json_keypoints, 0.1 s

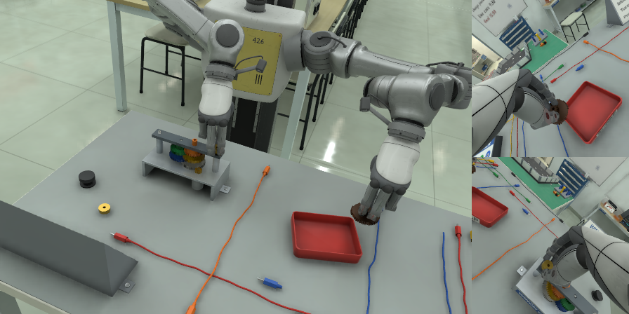R 594 64 124, -1 1 -100, 99 13 -1, 16, tips 16 35 134, 26 67 135, 7 66 135, -11 47 60. L 673 404 129, 0 0 -100, -100 10 0, 9, tips 16 -36 134, 26 -63 136, 7 -61 136, -11 -46 63. Camera 1286 244 648, -78 -15 -61, -27 96 11
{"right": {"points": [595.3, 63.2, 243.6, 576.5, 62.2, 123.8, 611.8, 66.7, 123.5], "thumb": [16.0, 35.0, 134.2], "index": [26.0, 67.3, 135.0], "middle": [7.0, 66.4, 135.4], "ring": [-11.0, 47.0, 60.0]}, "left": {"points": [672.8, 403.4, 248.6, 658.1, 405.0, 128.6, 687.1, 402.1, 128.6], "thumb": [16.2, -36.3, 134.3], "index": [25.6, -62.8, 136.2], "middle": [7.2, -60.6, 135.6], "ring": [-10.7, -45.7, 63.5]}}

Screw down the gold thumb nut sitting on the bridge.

{"right": {"points": [595.5, 65.3, 243.8, 585.6, 69.1, 123.8, 604.8, 61.5, 123.8], "thumb": [17.0, 50.9, 129.3], "index": [24.6, 59.1, 133.1], "middle": [6.7, 58.4, 132.2], "ring": [-11.0, 47.1, 60.1]}, "left": {"points": [673.2, 403.6, 248.1, 663.1, 404.6, 128.1, 683.0, 402.6, 128.1], "thumb": [16.2, -42.7, 132.5], "index": [24.6, -58.2, 134.8], "middle": [7.2, -58.6, 134.7], "ring": [-10.7, -45.7, 63.4]}}
